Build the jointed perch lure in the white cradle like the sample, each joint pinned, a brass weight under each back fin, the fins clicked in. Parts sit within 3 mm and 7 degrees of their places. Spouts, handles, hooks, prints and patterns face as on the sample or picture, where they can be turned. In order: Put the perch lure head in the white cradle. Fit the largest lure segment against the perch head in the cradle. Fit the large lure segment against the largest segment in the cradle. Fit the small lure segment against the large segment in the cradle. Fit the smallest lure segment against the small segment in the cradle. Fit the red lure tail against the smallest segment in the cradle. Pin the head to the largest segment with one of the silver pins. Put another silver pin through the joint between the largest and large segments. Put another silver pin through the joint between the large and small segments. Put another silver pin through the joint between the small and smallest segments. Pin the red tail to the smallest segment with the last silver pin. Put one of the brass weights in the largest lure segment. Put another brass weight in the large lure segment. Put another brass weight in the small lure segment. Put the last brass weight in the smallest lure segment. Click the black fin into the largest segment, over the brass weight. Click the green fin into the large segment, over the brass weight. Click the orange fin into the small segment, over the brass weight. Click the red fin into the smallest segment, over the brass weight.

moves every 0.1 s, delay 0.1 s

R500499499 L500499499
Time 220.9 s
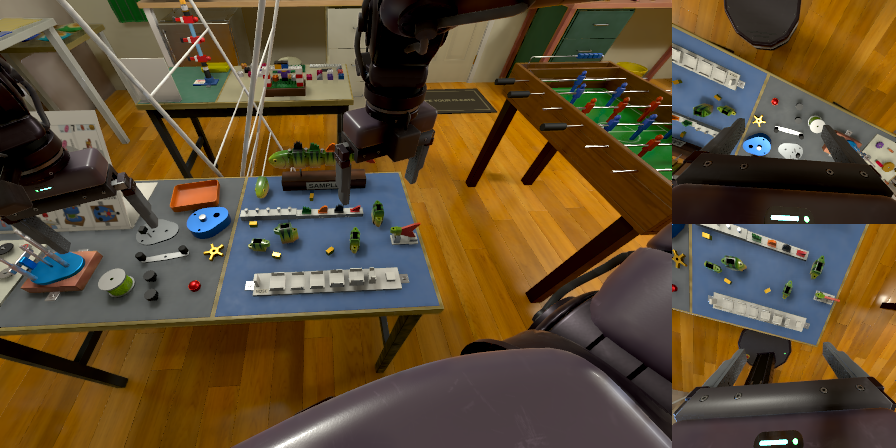C551 R517573327500600500592500540110e585496292 L414582310500600500408500460110e397502236 E476550

R500497499 L500497499
R500492499e498493501 L500492499e501493502
R500485498e499485502 L501486499e500486502
R501479498e498479501 L501480498e500481503
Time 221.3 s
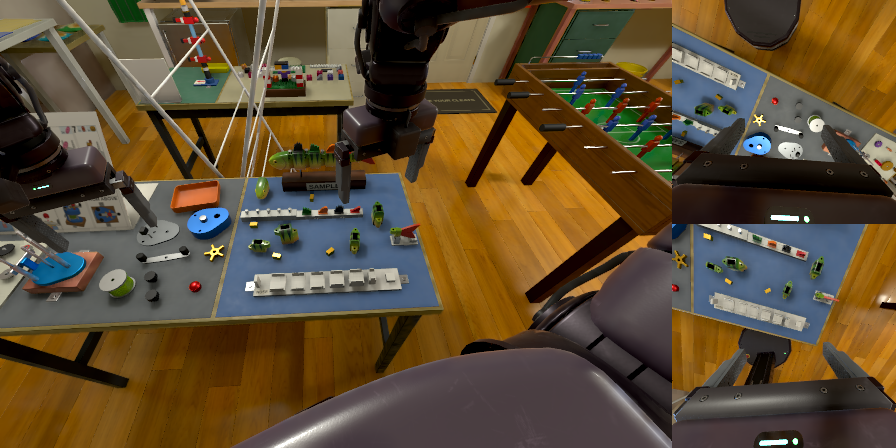C552 R517573327500600500592500540110e585497292 L413581310500600500408500460110e398502236 E476550

R501475499e497477500 L500475498e502478502
R500475499e497478500 L500474499e502478502
R500477499e497479501 L500476499e502480502
R500481499e498480502 L500481499e501481503
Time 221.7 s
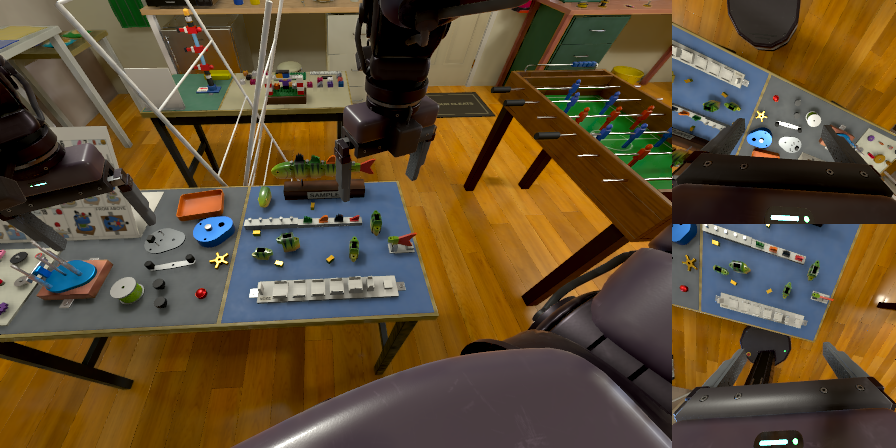C551 R517571327500600500592500540110e585497292 L413580310500600500408500460110e398502236 E476550

R500480499e498479502 L500480499e501480503
R500480498e498479502 L501480498e500480502
R500479498e498479501 L501479498e500480502
R501479498e498479501 L500479498e501481503
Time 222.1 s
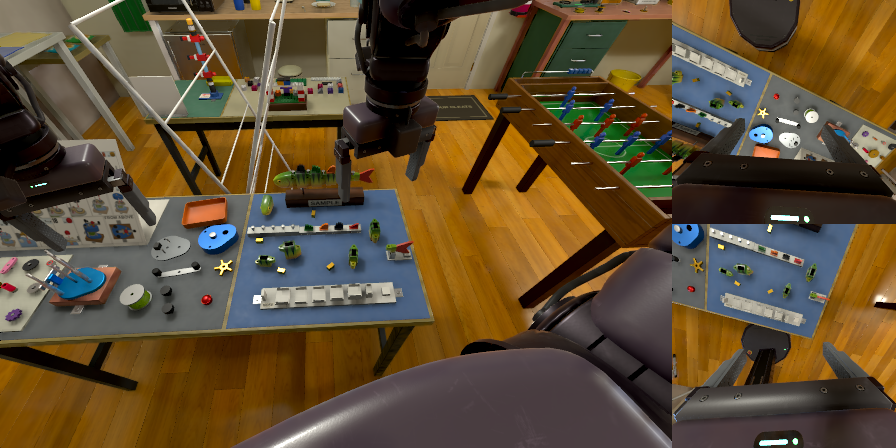C551 R517572326500600500592500540110e585497291 L414580309500600500408500460110e398502236 E476550

R501479499e498480502 L500479499e501481503
R500480499e498480502 L500480499e501480503
R500483499e498480503 L500483499e500481503
R500488499e498484504 L500488499e499485503
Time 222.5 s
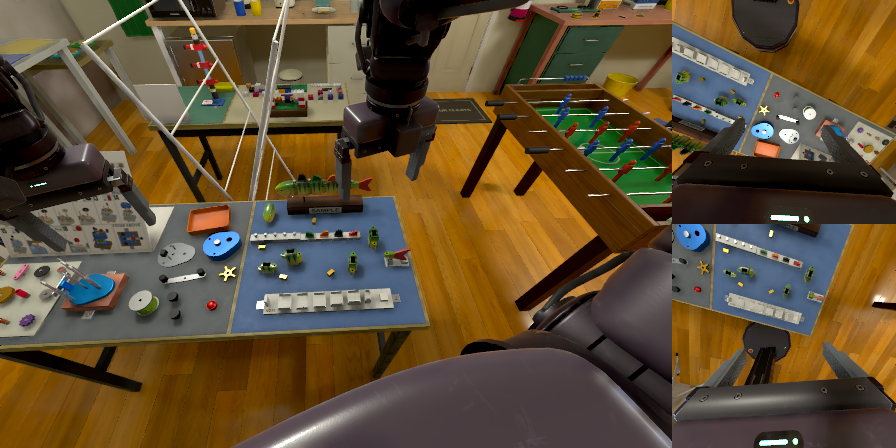C551 R517572326500600500592500540110e585497291 L413580310500600500408500460110e398502236 E476550

hold
hold
hold
hold
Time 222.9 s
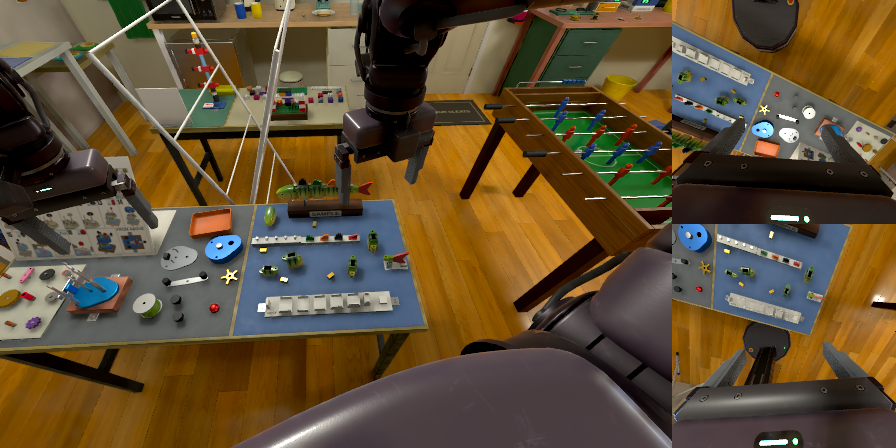C551 R517573327500600500592500540110e585496292 L413582310500600500408500460110e397502236 E476550

hold
L501499498 B500500499
B501500493
B502500482
B503501470
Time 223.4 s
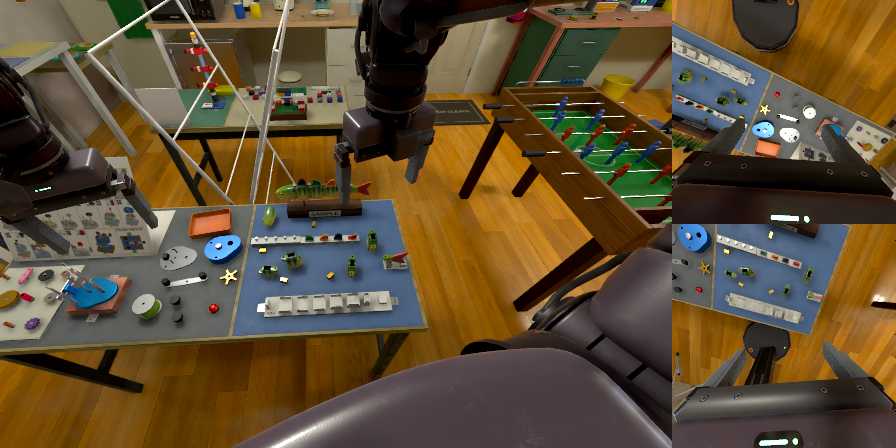C551 R517573327500600500592500540110e585496292 L414582310500600500408500460110e398502236 E476550

B504501459
B506501450
B507500441
B508500434
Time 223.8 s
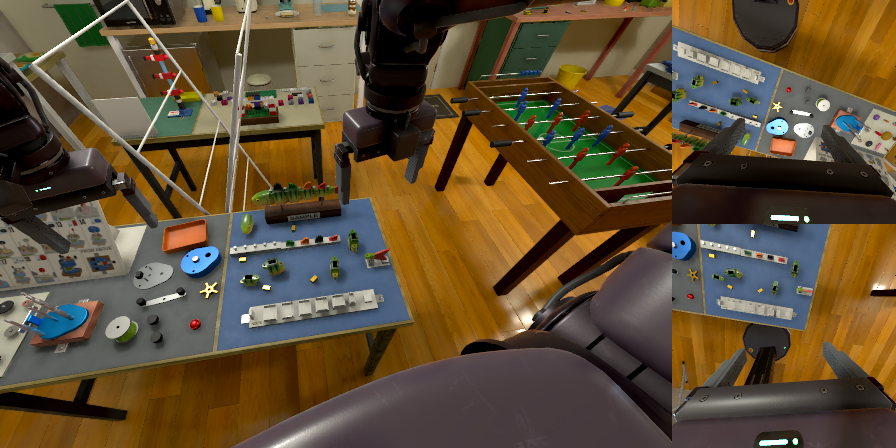C551 R517573327500600500592500540110e585496292 L414582310500600500408500460110e398502236 E476550

B508501429
B508501426
B508501424
B508501425
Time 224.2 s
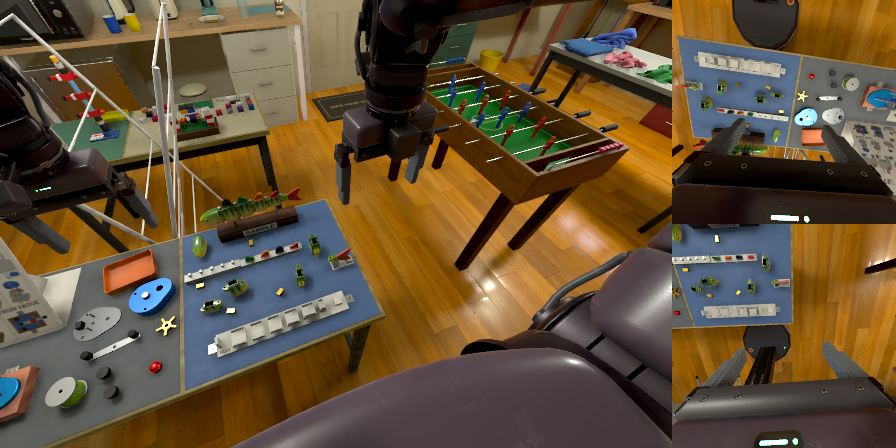C552 R517573326500600500592500540110e585496292 L414582309500600500408500460110e398502236 E476550

B508501427
B508500432
B507500438
B506501445
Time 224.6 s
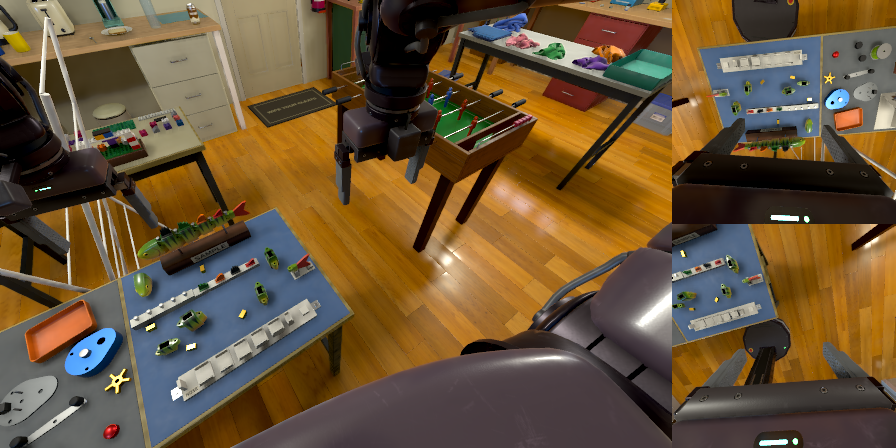C551 R517573326500600500592500540110e585496292 L414582309500600500408500460110e397502236 E476550

B505501454
B504500464
B503500476
B502500487
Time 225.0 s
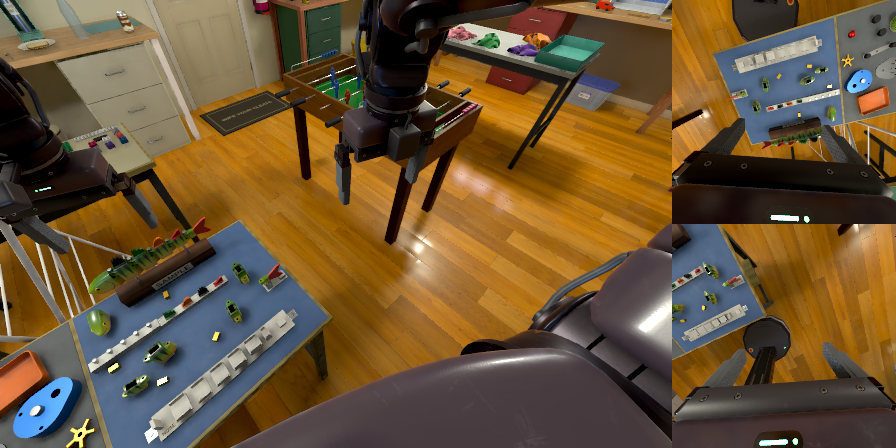C552 R517573326500600500592500540110e585496292 L414582309500600500408500460110e397502236 E476550

hold
hold
hold
hold
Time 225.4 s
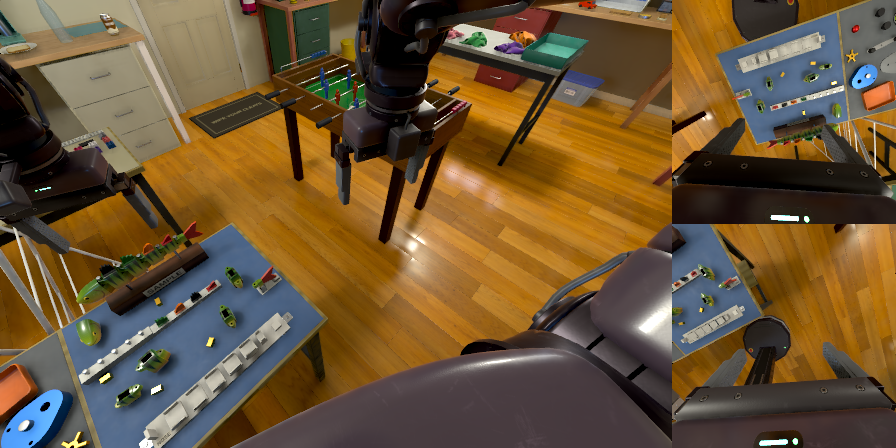C551 R517573326500600500592500540110e585496292 L414582309500600500408500460110e397502236 E476550

hold
hold
E508502
E532507
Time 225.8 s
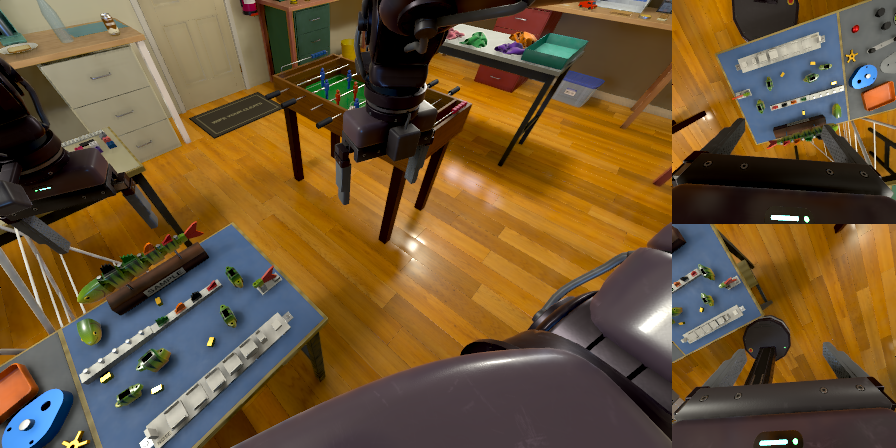C551 R517573327500600500592500540110e585496292 L414582310500600500408500460110e397502236 E476550

E565514
E595520
E614524
E615524
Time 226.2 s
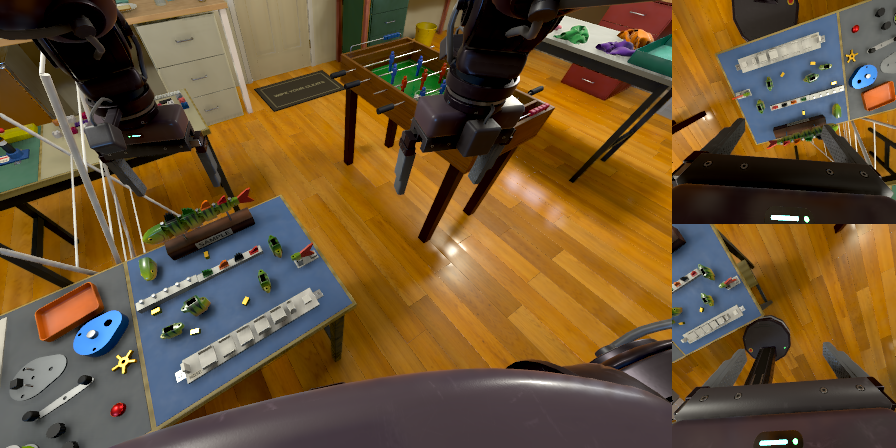C555 R544572318500600500599500512110e600495266 L440580332500600500401500488110e404500266 E493554

E598521
E566514
hold
hold
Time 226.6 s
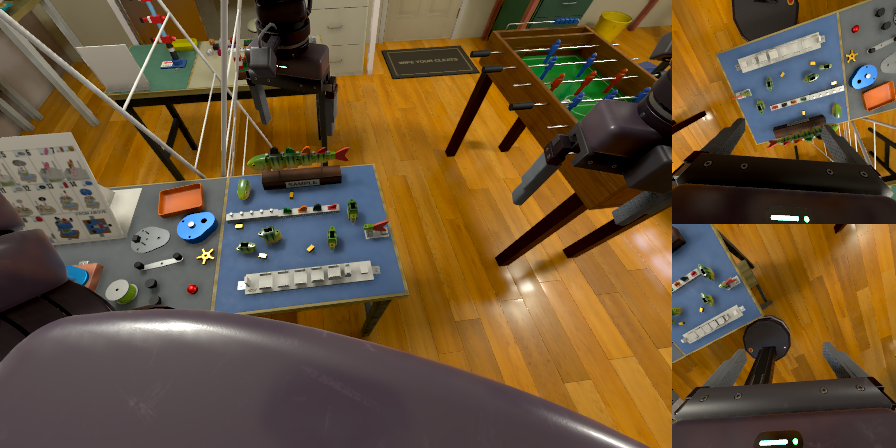C560 R576570296500600500596500473110e606493226 L485579348500600500404500527110e426499302 E516559

hold
hold
hold
hold
L493500503501499500500
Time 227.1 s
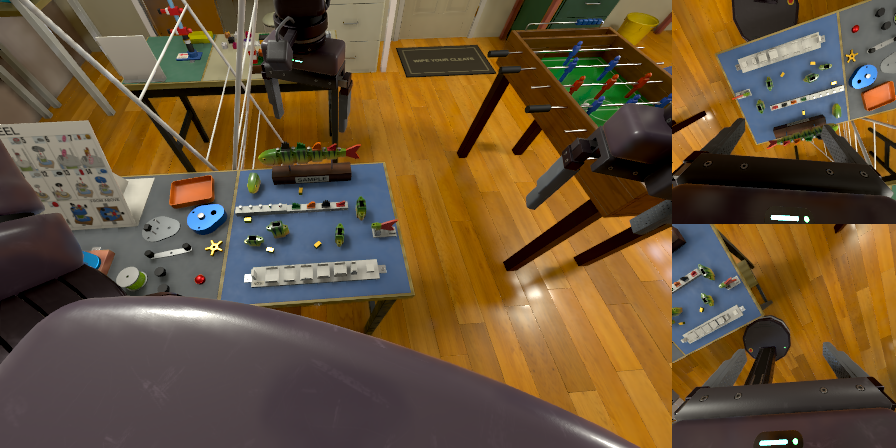C560 R577570293500600500595500470110e606493223 L488579349500600500405500530110e428499304 E518559

L486503508502499500460
L476512516502498499460
L467521522503496499460
L463527525504496499460e480515503
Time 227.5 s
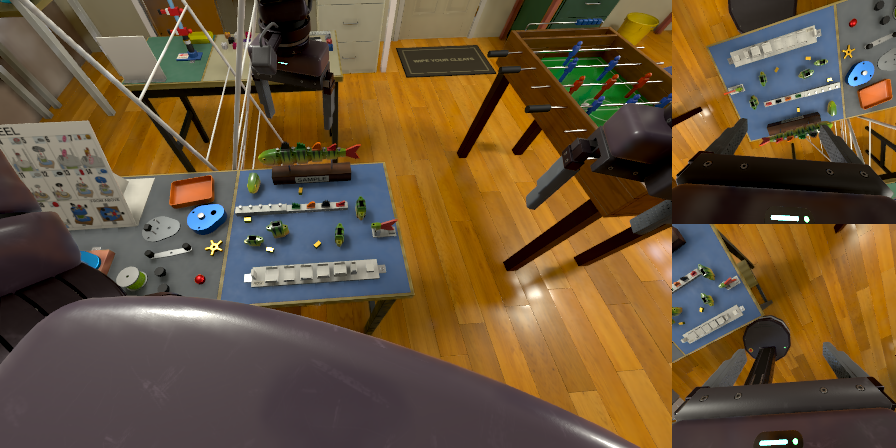C560 R577570294500600500595500470110e605493223 L481582355501600502404500527096e424501305 E518559

L462529525504496499460
L463529525504496499472e479524506
L464529524505496499500e478530508
L464530524505496499500e480531507
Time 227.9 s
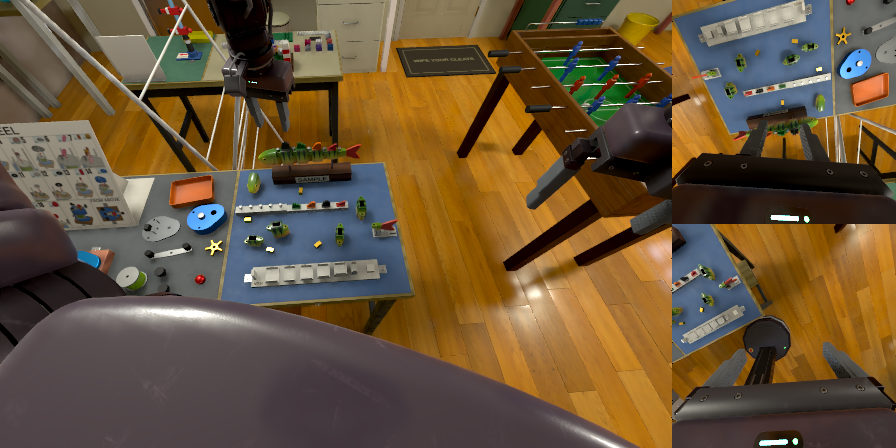C560 R577570293500600500595500470110e606493223 L465595366502600508402500521046e415509306 E518559

L465531524504496499500e483531506
L467534523504496500500e486532506
L469536521504497500500e489529505
L472539519504497499500e491530505
